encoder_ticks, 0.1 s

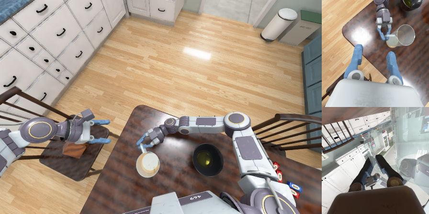R joints 66 28 71 95 -4 -38 58, 280 76 854, -32 94 -6, -95 -32 4, 1. L joints 152 -4 -30 118 -69 -36 -74, 338 168 1007, -1 -61 -79, -100 1 0, 55. Torso joints 510. Base. Head -12 68. Camera 216 -12 1448, 37 -8 -93, -21 -98 0
2794,2365,2858,3127,2005,1615,2708,1,3777,2003,1704,3390,1266,1638,1209,55,510,0,0,2048,1907,2821

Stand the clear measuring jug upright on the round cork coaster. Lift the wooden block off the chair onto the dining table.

2784,2356,2854,3112,2002,1613,2703,0,3777,2003,1704,3391,1266,1638,1209,55,510,0,0,2048,1909,2821
